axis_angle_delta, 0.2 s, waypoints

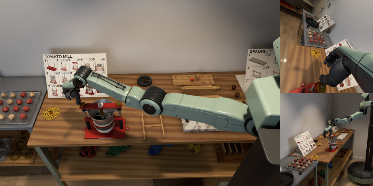R 385 809 1045, 0 0 -100, 58 81 0, 41, tips 21 28 148, 30 88 149, 8 88 150, -13 49 80. Base. Camera -422 375 1948, 70 6 -72, 8 -100 -2

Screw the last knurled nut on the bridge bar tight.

position: 1.3 -1.4 -0.1; rotation: 0.71 0.03 0.71 0.3; gripper: 3.9; thumb: -0.5 0.2 0.0; middle: 0.0 0.0 0.0; ring: 0.0 0.0 -0.1
base: 0.0 0.0 -0.1
